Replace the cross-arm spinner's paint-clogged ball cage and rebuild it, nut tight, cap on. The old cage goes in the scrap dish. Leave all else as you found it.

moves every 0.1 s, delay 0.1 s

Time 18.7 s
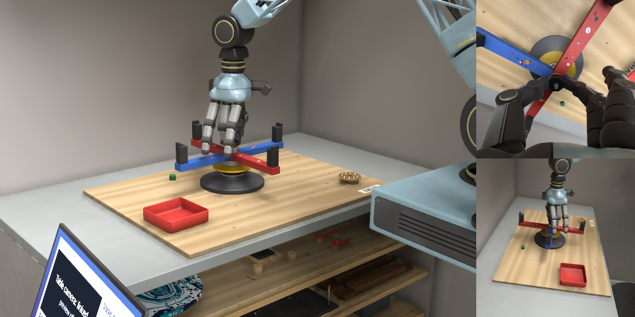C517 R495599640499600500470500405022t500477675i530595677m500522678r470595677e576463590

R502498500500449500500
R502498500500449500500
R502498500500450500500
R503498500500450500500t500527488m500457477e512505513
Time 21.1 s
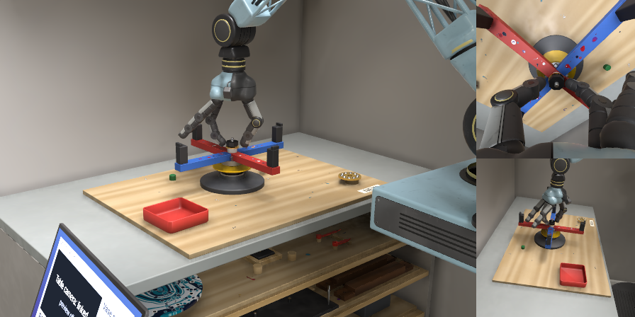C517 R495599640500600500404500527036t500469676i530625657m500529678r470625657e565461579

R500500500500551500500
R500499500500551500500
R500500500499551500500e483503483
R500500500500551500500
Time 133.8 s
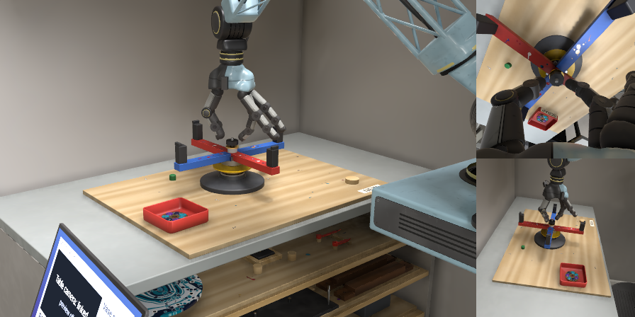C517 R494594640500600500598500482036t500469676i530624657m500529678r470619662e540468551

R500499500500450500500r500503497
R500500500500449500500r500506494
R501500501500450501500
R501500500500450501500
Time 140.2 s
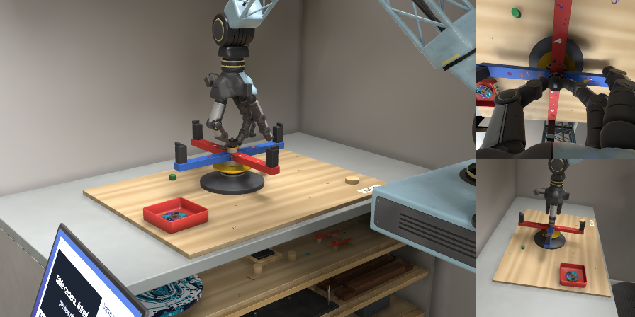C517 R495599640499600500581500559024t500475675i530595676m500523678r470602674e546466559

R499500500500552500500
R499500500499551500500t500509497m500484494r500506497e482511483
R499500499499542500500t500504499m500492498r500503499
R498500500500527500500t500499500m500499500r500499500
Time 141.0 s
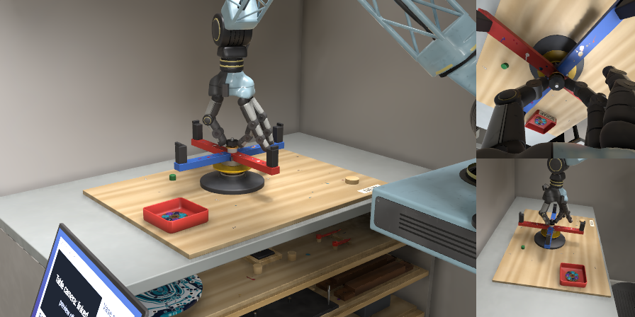C517 R494599640500600500599500485028t500475675i530595676m500526679r470597677e538470552

R501500501500447501500t500495500m500502499
R500500500500448500500t500497500i500505498
R500500499500448500500t500498500i500507497r500508495
R500500499500448500500t500499500i500515492r500513491
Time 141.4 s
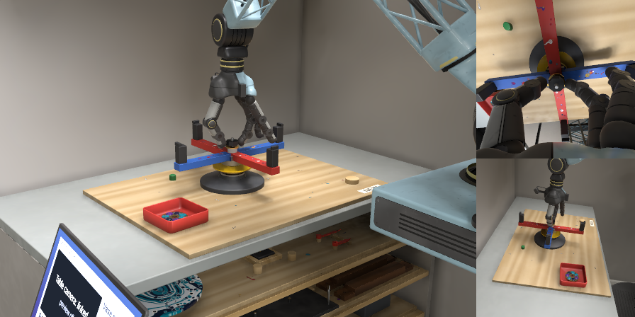C517 R494599640500600500584500554034t500471675i530599674m500528678r470604673e545466558

R501499500500448501500t500499500i500518489r500509493
R501499500500449501500i500515489r500506495
R500500500500449501500i500510492r500505496
R500500500500448500500i500506495r500507494
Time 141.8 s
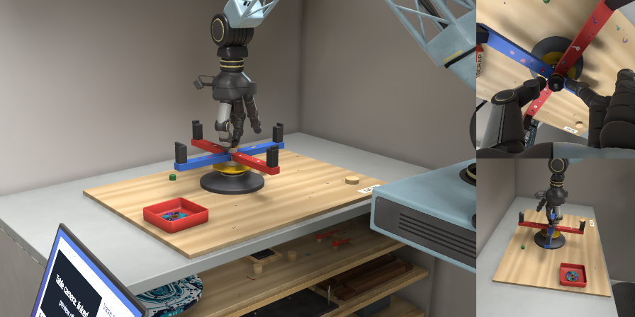C517 R494599640500600500527500596035t500470676i530617663m500529678r470611668e552464565

R501500500500448500500t500499500i500504496r500508494
R501500500500448500500i500502498r500513489
R501500500500449501500
R500500500500449501500r500507493e512498512
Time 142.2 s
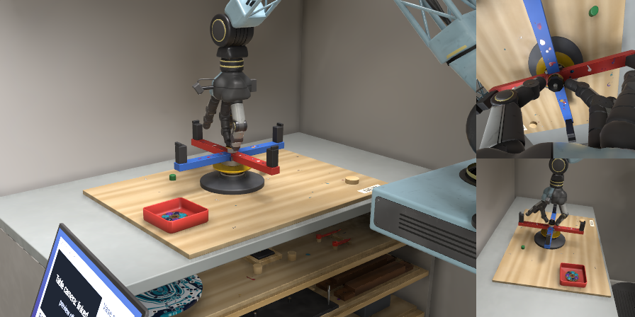C517 R494599640500600500457500590036t500469676i530623658m500529678r470617663e558462571

R500499500500449500500i500501499r500504496
R500500500500448500500r500504496
R501500501500448500500
R501500501500449501500
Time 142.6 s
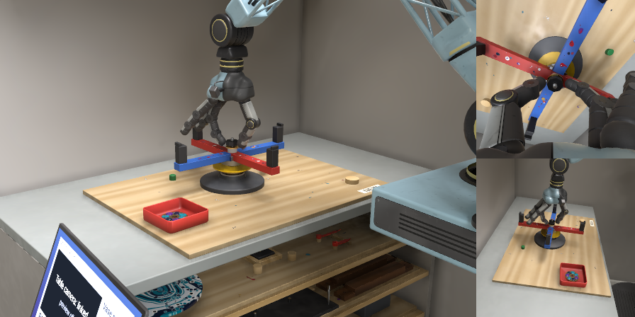C517 R494599640500600500408500539036t500469676i530624657m500529678r470621660e563462576

R500499500500449501500
R500499500500448500500
R501500501500448500500
R501500501500449500500
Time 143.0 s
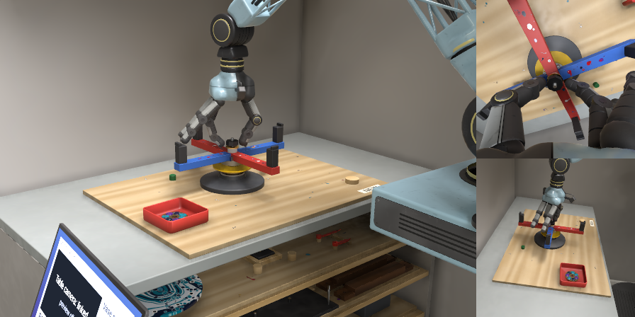C517 R494599640500600500405500469036t500469676i530625657m500529678r470622659e568462582

R501500500500449501500
R500500500500448501500
R500501500500448500500
R500501500500449500500
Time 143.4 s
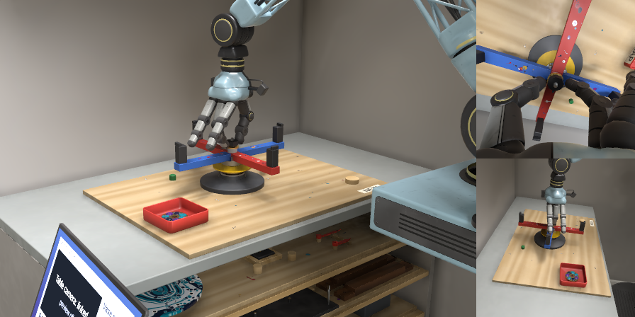C517 R494599640500600500449500414036t500469676i530625657m500529678r470622659e574463589

R500500500500449500500
R501499500500449501500r500503498
R500500500500460501500t500504500m500496500
R500500500500474500500
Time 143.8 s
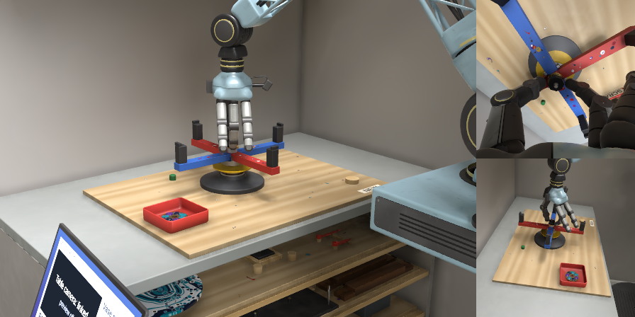C517 R494599640500600500519500402036t500469676i530625657m500529678r470623659e580465596

R500500499500488500500t500504500m500496500
Rt500504500m500496500
Rt500504500m500495500
R500500501500500500500t500501500m500499500
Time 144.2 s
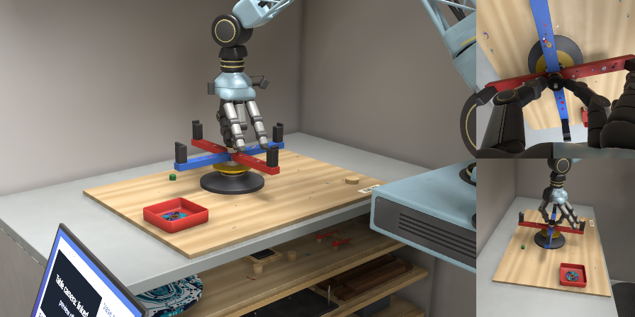C517 R494599640500600500542500409028t500473676i530625657m500525678r470625657e582466598

Rt500504498i500497503m500492497r500497503
R500500500t500508497i500493506m500486495r500493506
Rt500510496i500493506m500482493r500493506
R500499500500508500500i500492506m500483494r500492506
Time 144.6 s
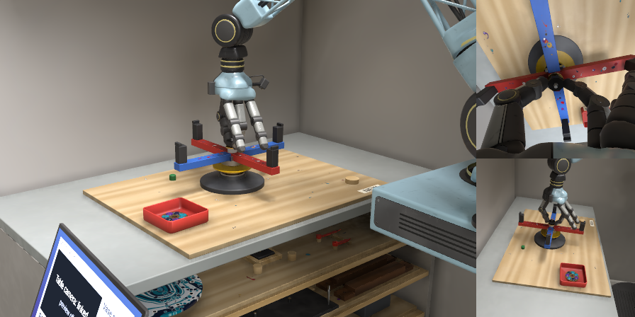C517 R494599640500600500542500409026t500475675i530622659m500524678r470622659e582466598

R500499500500526500500t500510497i500492506m500483494r500492506
R500499500500543500500i500492506r500492506
R500499500500551500500i500492505r500492505
R500499500500552500500i500492505r500492505
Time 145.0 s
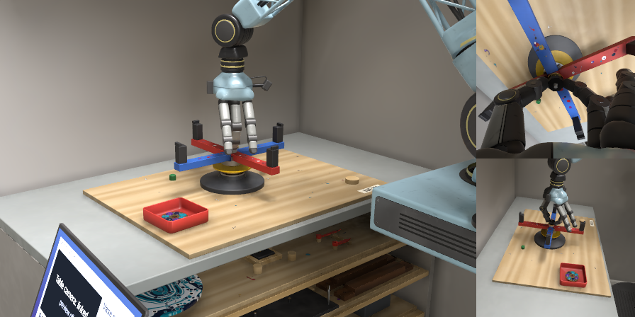C517 R494599640500600500512500401025t500475675i530613667m500523677r470613667e579465595

R500499500500552499500i500492505r500492505
R500499500500552499500i500492505r500492505e483495481
R500499500500552499500i500492504r500493504
R500499500500552500500
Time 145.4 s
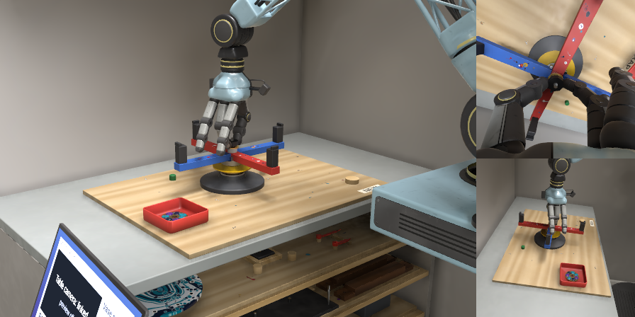C517 R494599640500600500443500418025t500475675i530603673m500523677r470603673e574463588

R500500500500552500500
R500499500500551500500i500496501r500498500
R499499500500551500500
R499499500500552500500i500498501r500498501
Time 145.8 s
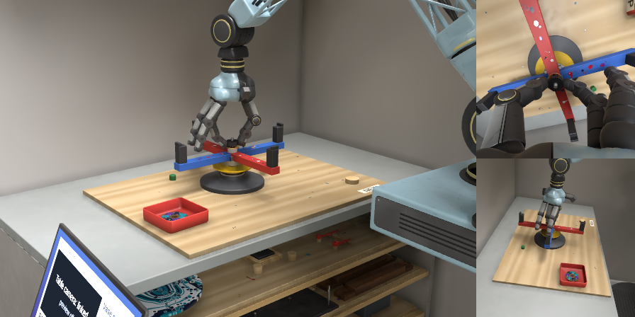C517 R494599640500600500403500476025t500475675i530596675m500523677r470598675e568462582

R500499500500552500500r500497501
R500500500500552499500
R500500500500552499500
R499500500500552500500
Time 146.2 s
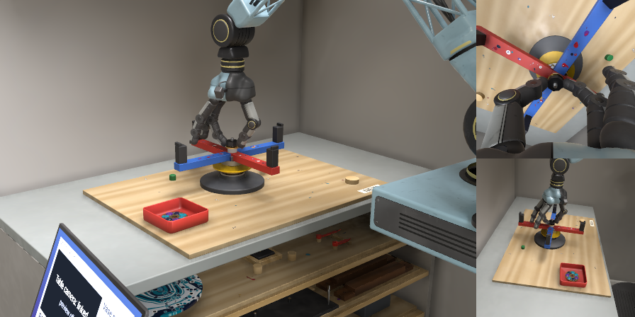C517 R495599640500600500411500546025t500474675i530595676m500522677r470595676e563462576

R499499500500551500500
R499499500500551500500e484503483
R499500500500552500500
R499500499500552500500
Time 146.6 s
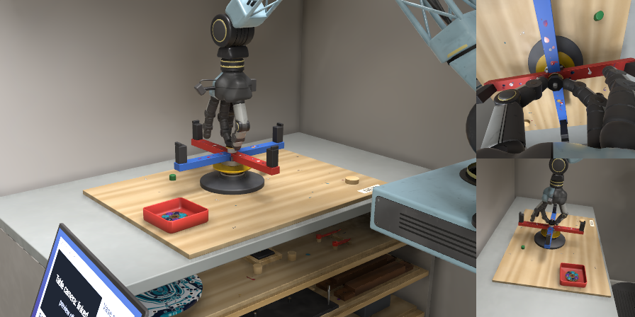C517 R495599640500600500463500593025t500474675i530595676m500522677r470594676e557463570

R499500500500552500500
R499500499500551500500
R499500499500551500500
R499500500499552500500
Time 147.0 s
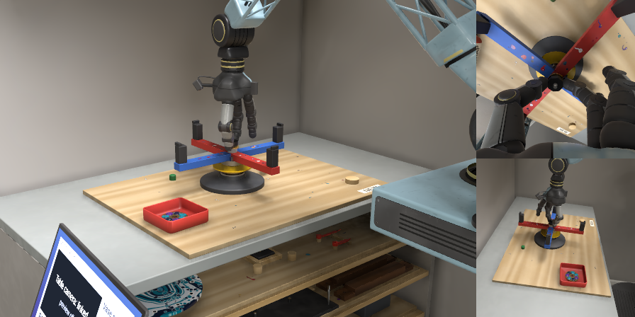C517 R495599640500600500534500594025t500474675i530595676m500522677r470594676e551464564

R498500500499552499500
R498500500500552499500
R499500499500552500500e481509481
R499500500500552500500
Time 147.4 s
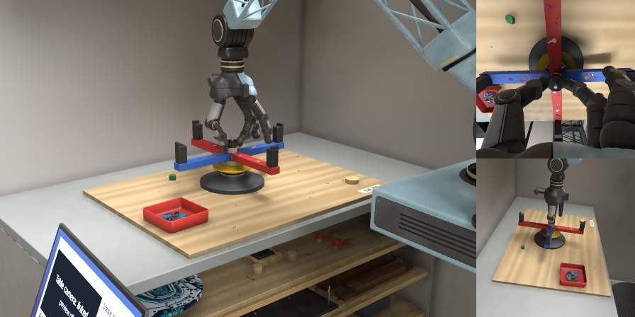C517 R495599640500600500588500548025t500475675i530595676m500523678r470594676e545467558

R499500500500551500500
R499500500500545500500t500505498m500490497
R499500500500532500500t500501500m500499500
R499500500500509500500t500499500m500499500
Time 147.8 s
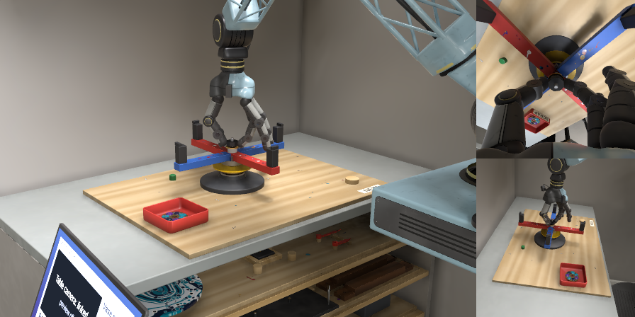C517 R495599640500600500598500481025t500476675i530595676m500524678r470594676e538470551

R499500500500479500500t500499500m500500499
R500500499500457500500t500498500m500499499
R501500500500448500500t500498500m500500499
R501501500500448500500t500496500m500501500
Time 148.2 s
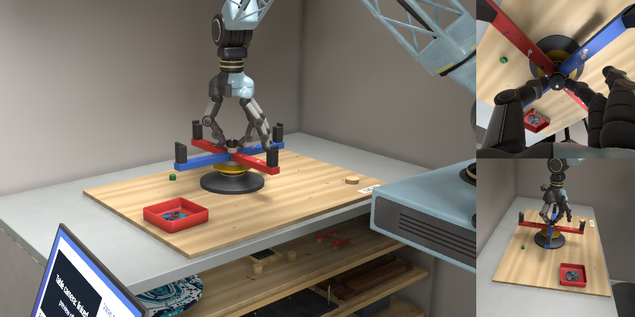C517 R494599640500600500600500497029t500475675i530595676m500527678r470594676e540469553

R500500500500448500500
R500500500500448500500
R501500500500448500500i500502499r500502499
R501500500500448501500i500511494r500511494
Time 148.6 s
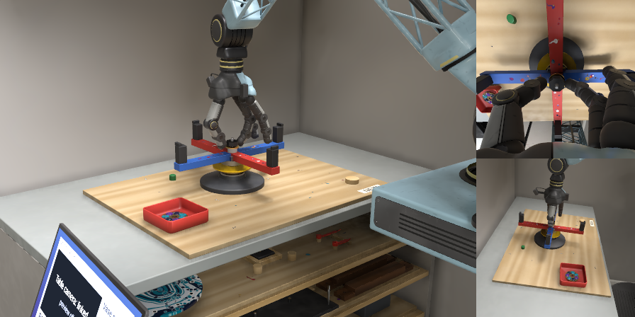C517 R494599640500600500577500564033t500471675i530595676m500528678r470594676e546466559

R500499500500448501500t500499500i500515492r500514493
R501499500500449501500i500513493r500513493
R500500500500449500500i500514491m500501500r500512493
R501500500500449500500i500513491r500513491
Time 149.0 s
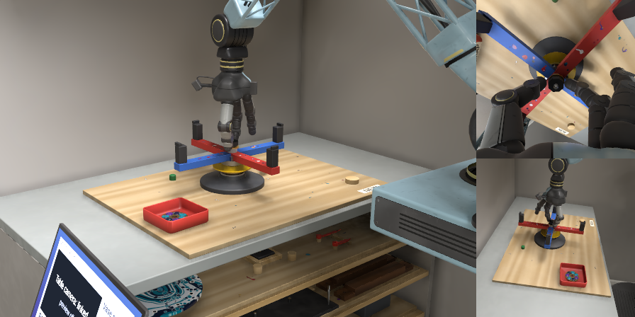C517 R494599640500600500515500599034t500470675i530608669m500528678r470607670e553463566

R500500501500448500500i500512491r500512492
R501500501500448500500i500508494r500510492
R501500501500448500500i500505496e512498513
R501500500500449501500r500503497
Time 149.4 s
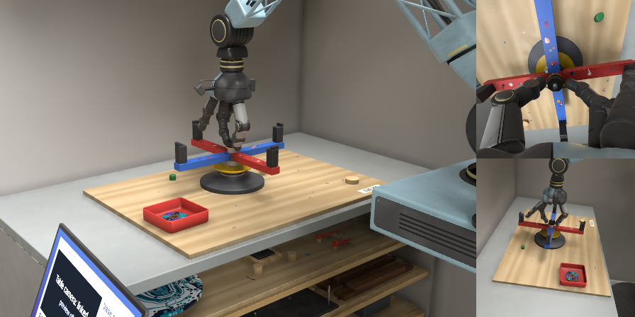C517 R494599640500600500446500584035t500470675i530622659m500528678r470621660e558462572

R500499500500449501500i500501499
R501500500500449500500
R500500500500448500500
R500500500500448500500
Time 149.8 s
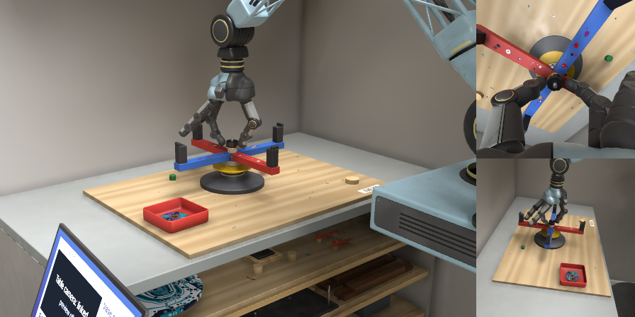C517 R494599640500600500404500528035t500470675i530624658m500529678r470624657e564462578

R501499501500448501500i500502498
R501500500500449500500
R500500500500449500500
R500500500500449500500
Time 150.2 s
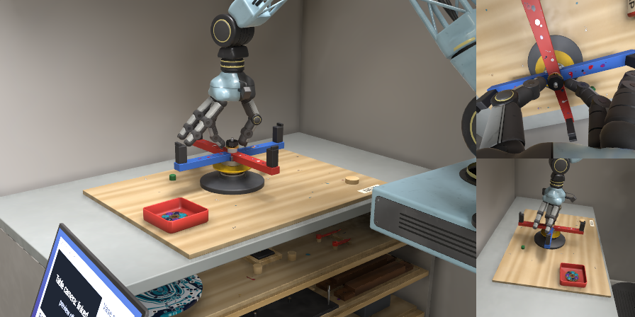C517 R494599640500600500410500457035t500470675i530623659m500529678r470624657e570462584

R501500501500448501500i500503497
R501500500500448500500
R500500500500448500500
R500500500500449500500
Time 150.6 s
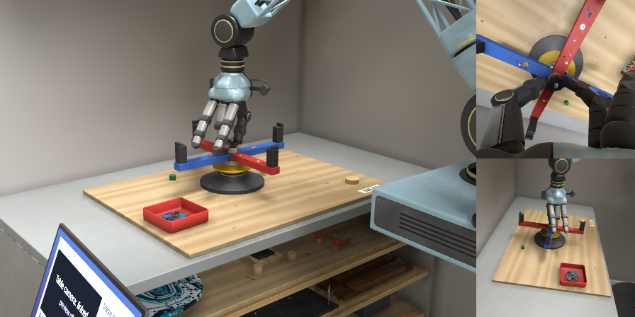C517 R495599640500600500461500408035t500470675i530623659m500529678r470624657e575463590

R501500500500449501500e513505514
R501500500500456500500t500503500i500502498m500497500
R500500500500470500500t500504500m500495500
R499500500500484500500
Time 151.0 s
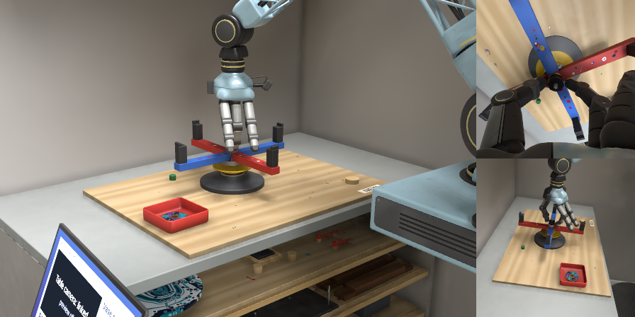C517 R495599640500600500528500404035t500470675i530622659m500528678r470624657e580465596

Rt500504500m500495500
Rt500504501m500501500
R500500500t500501500m500497499
Rt500505498i500501499m500490496r500496504
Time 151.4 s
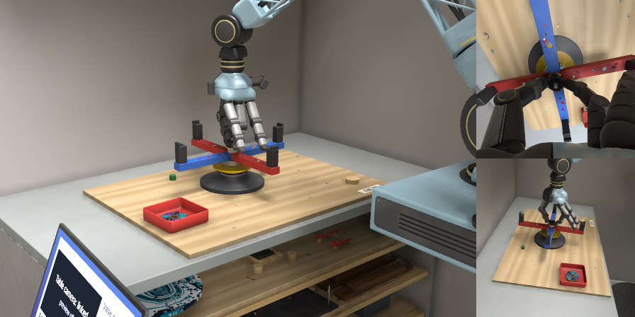C517 R494599640500600500542500409028t500474676i530621660m500526678r470624657e581466597

Rt500509496i500497503m500482494r500493506
Rt500510496i500493506m500482494r500493506
R500499500500503500500i500492506m500482494r500492506
R500499500500520500500t500510497i500492506r500492506
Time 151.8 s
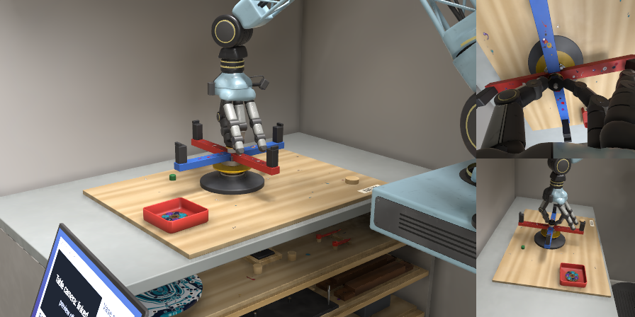C517 R494599640500600500541500409025t500475675i530617664m500523677r470618663e581466597

R500499500500538500500i500493505r500492506
R500499500500550500500i500493504r500492505
R500500500500552500500i500496503r500492505
R500499500500552500500i500496502r500492505
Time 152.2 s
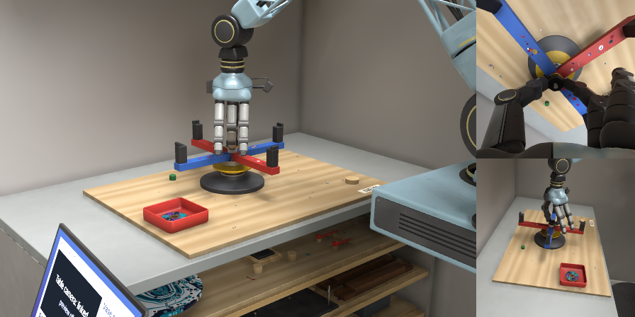C517 R494599640500600500490500400025t500475675i530607670m500523678r470608670e578465594

R500499500500552500500i500496502r500492504
R500500500499552500500i500500499
R500500500499551500500
R499500500500551499500i500508495r500496502
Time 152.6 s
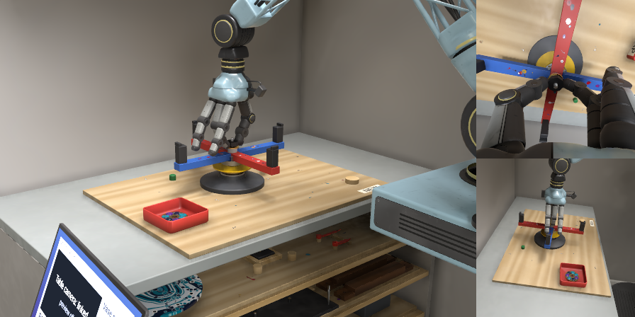C517 R495599640499600500427499432025t500475675i530600675m500523678r470599674e573463587

R499499500500552499500
R499499500500552499500
R500500500500552500500
R500500500500552500500
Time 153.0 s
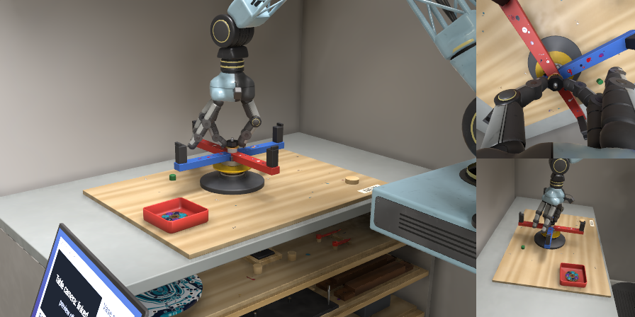C517 R494599640500600500400500497025t500474676i530604673m500523678r470596676e567462581

R500500500500552500500
R500500500500552500500e484500483
R499499500500551500500
R499500500500551500500
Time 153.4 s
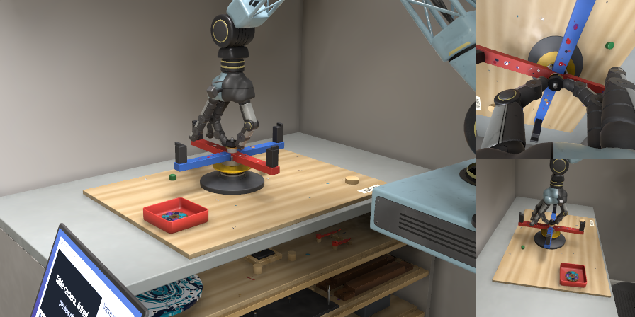C517 R495599640500600500423500564025t500474676i530604673m500523678r470596676e562462575

R500500500500552499500
R500500500500552499500
R499500500500552500500
R499500500500551500500
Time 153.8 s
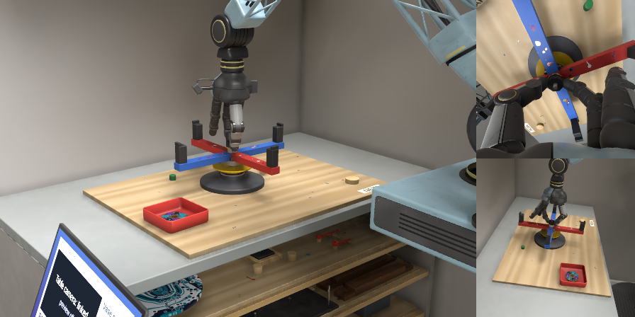C517 R495599640500600500484500599025t500474676i530604673m500522677r470596676e556463569

R499500500500552500500
R499500500499552500500t500511496m500484495r500499500
R499500499500552500500
R499500500500551499500e482508482
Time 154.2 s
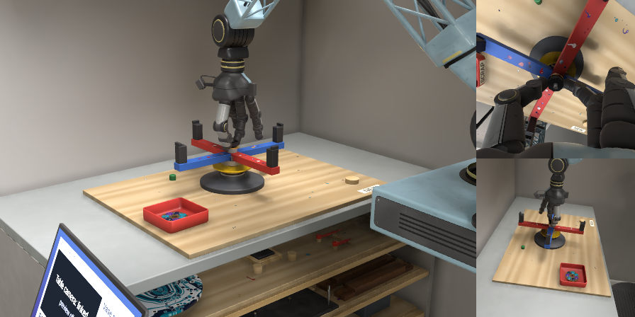C517 R495599640499600500554501584025t500475676i530604673m500523678r470595676e550464563

R499500499500551499500
R499500500499552500500
R499500500499552500500
R499500500500552500500
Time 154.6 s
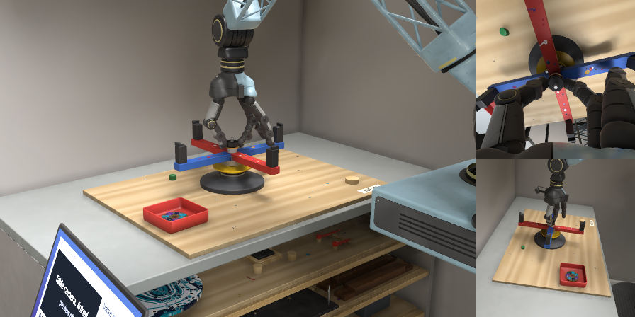C517 R495599640500600500596500528025t500475675i530604673m500523678r470594676e543467557

R499500499500548500500t500507498i500503498m500488496
R499500499500536500500t500502499i500501499m500496499e486509487
Rt500499500i500501500m500499500
R499500499500487500500t500499500m500501500
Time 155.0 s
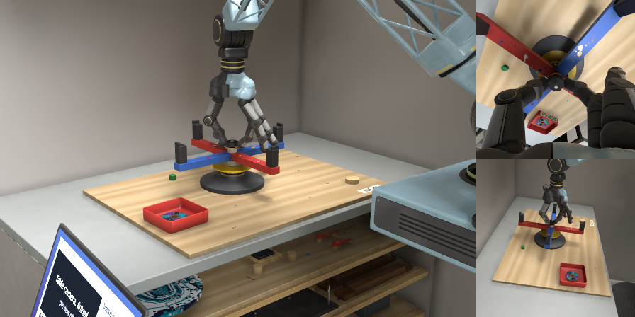C517 R495599640500600500596500470027t500475675i530602674m500525678r470594676e537471551

R500501500500463500500t500498500
R501501501500449500500t500498500i500501500
R500500501500447500500t500496500i500502499m500502499r500502499
R500499500500447501500t500497500m500502499
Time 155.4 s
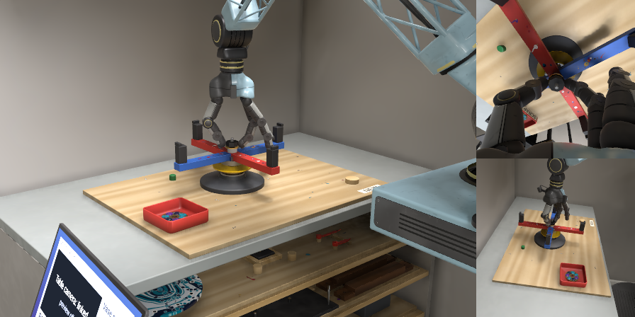C517 R494600640500600500598500520030t500473675i530605672m500527679r470595676e540469554

R500499500500448501500m500502499
R501500500500448501500m500501500
R501500499500448500500t500499500i500509494r500514493
R501500500500448500500i500512491r500517491
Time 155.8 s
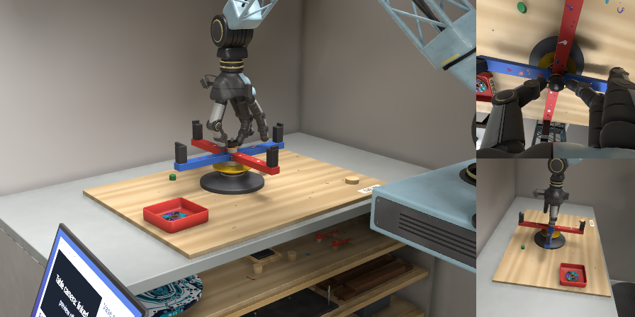C517 R494599640500600500560500580035t500471675i530606672m500529678r470597675e547466561

R501500500500448500500t500499500i500509494r500516490
R501500501500448501500i500512490r500514490
R501499500500448501500r500512490
R501499500500448501500i500508493r500509493
